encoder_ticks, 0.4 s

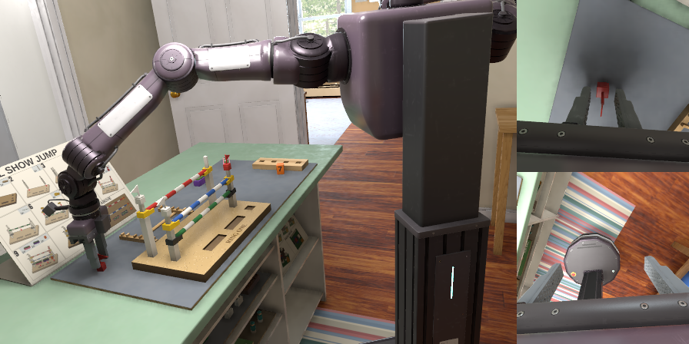R joints 122 36 -106 113 -84 25 165, 420 -136 1099, 0 0 -100, 0 -100 0, 110. L joints 121 77 118 52 40 38 17, 70 783 860, 0 0 -100, 96 -29 0, 32. Torso joints 764. Base. Camera -910 471 1379, 93 -10 -34, -15 -98 -11
3437,2461,842,3335,1097,2331,3920,110,3430,2930,3391,2638,2509,2484,2246,32,764,0,0,2048

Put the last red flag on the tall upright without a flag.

3437,2461,842,3335,1097,2331,3920,110,3405,2950,3458,2631,2452,2492,2203,32,764,0,0,2048
